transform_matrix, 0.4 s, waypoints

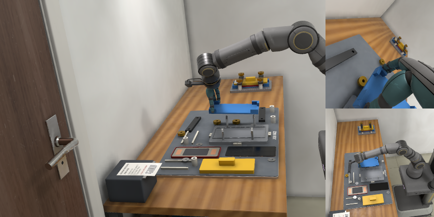R 541 -93 863, -2 -3 -100, 0 -100 3, 81, tips 12 -12 103, 18 91 104, 4 89 105. Base. Camera 285 1287 1338, 30 -90 -31, -95 -27 -14
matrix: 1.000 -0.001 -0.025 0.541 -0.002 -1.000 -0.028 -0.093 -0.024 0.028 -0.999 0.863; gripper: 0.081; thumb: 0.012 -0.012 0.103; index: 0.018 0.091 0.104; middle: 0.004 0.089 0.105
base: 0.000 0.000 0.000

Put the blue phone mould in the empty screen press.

matrix: 0.998 0.000 -0.055 0.523 -0.003 -0.999 -0.045 -0.014 -0.055 0.045 -0.997 0.839; gripper: 0.074; thumb: 0.013 0.022 0.106; index: 0.017 0.067 0.108; middle: 0.003 0.078 0.106
